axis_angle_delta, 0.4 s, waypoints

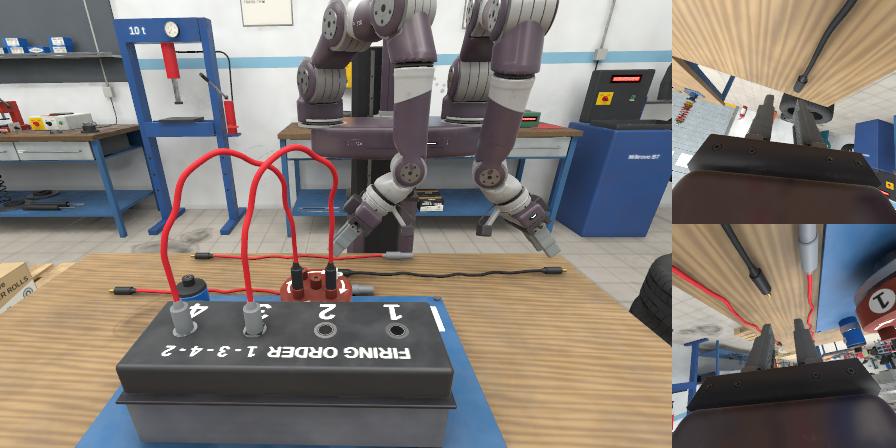R 324 -148 91, -2 -64 -77, 99 -10 6, 29. L 315 313 82, 8 65 -75, -99 -4 -14, 29. Base. Camera 961 -129 425, -91 -3 -41, -3 100 -1

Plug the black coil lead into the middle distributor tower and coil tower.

right position: -1.2 1.1 -1.1; rotation: -0.57 0.43 0.70 8.9
left position: -1.6 4.1 -0.7; rotation: 0.43 0.90 -0.07 9.6
base: 0.0 0.0 0.0
